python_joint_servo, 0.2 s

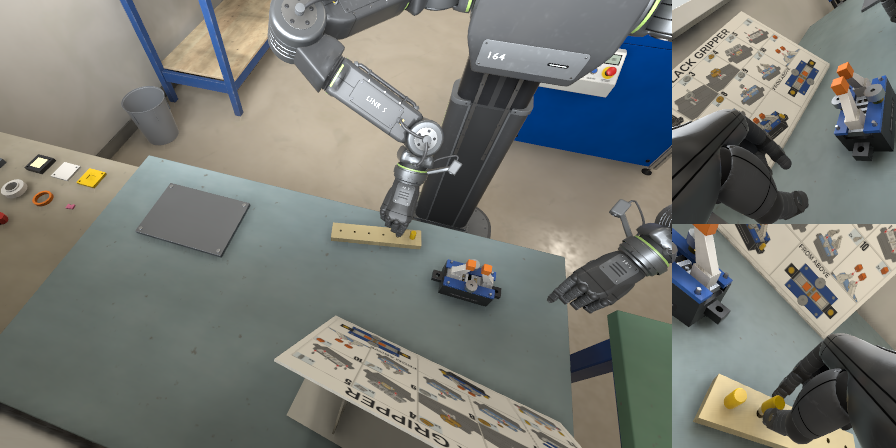R joints 91 47 -125 128 27 -69 108, 440 -162 48, 0 0 -100, 100 -8 0, 3, tips 13 27 104, 13 48 106, 6 37 53, -8 35 48, -18 34 43. L joints 107 47 -137 109 30 -9 69, 526 131 102, 13 -18 -97, -69 69 -22, 13, tips 12 -21 105, 13 -58 106, 5 -36 62, -9 -34 56, -18 -33 50. Torso joints 771. Base. Camera 855 -166 677, -52 -18 -84, -30 95 -1
right.servo_j([1.582, 0.822, -2.184, 2.234, 0.470, -1.209, 1.877])
right.gripper.move(0.003)
right.move_thumb(0.013, 0.027, 0.104)
right.move_index(0.013, 0.048, 0.106)
right.move_middle(0.006, 0.037, 0.053)
right.move_ring(-0.008, 0.035, 0.048)
right.move_little(-0.018, 0.034, 0.043)
left.servo_j([1.864, 0.821, -2.391, 1.905, 0.516, -0.153, 1.208])
left.gripper.move(0.013)
left.move_thumb(0.012, -0.021, 0.105)
left.move_index(0.013, -0.058, 0.106)
left.move_middle(0.005, -0.036, 0.062)
left.move_ring(-0.009, -0.034, 0.056)
left.move_little(-0.018, -0.033, 0.050)
torso.move(0.771)
base.move(0.000, 0.000, 0.000)

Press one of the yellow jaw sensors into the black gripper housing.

right.servo_j([1.609, 0.743, -2.163, 2.188, 0.535, -1.210, 1.875])
right.gripper.move(0.000)
right.move_thumb(0.013, 0.036, 0.102)
right.move_index(0.015, 0.039, 0.102)
right.move_little(-0.018, 0.035, 0.043)
left.servo_j([1.865, 0.820, -2.393, 1.903, 0.518, -0.150, 1.208])
left.move_middle(0.005, -0.036, 0.061)
